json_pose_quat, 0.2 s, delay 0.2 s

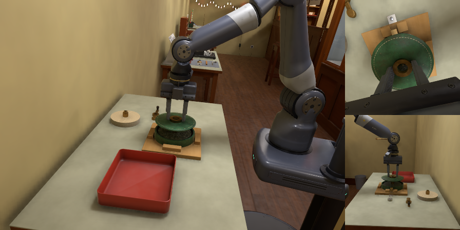R 460 162 96, 0 0 -100, -98 -20 0, 41. Base. Camera 277 889 440, 24 -88 -41, -95 -29 8
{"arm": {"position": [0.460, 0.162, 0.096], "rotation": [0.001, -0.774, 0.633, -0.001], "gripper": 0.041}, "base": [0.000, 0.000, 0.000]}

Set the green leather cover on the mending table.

{"arm": {"position": [0.516, 0.188, 0.119], "gripper": 0.031}}
